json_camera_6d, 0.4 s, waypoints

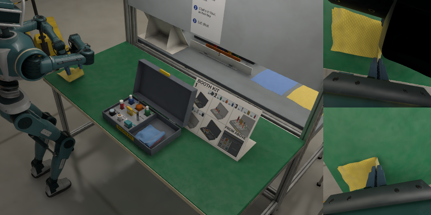R -568 -284 2200, 3 82 57, 74 36 -56, 3. L -634 -235 2146, 10 77 63, 75 35 -56, 3. Base. Camera 2094, 1 -76 -65
{"right": {"position": [-0.568, -0.284, 2.200], "rotation": [0.667, -0.441, 0.600, 0.744, 0.365, -0.560], "gripper": 0.003}, "left": {"position": [-0.634, -0.235, 2.146], "rotation": [0.648, -0.532, 0.546, 0.755, 0.350, -0.555], "gripper": 0.003}, "base": [0.000, 0.000, 0.000]}

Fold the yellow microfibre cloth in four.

{"right": {"position": [-0.596, -0.302, 2.218], "rotation": [0.666, -0.438, 0.604, 0.746, 0.389, -0.541], "gripper": 0.004}, "left": {"position": [-0.662, -0.254, 2.163], "rotation": [0.649, -0.530, 0.546, 0.757, 0.377, -0.534], "gripper": 0.005}, "base": [0.000, -0.001, 0.000]}
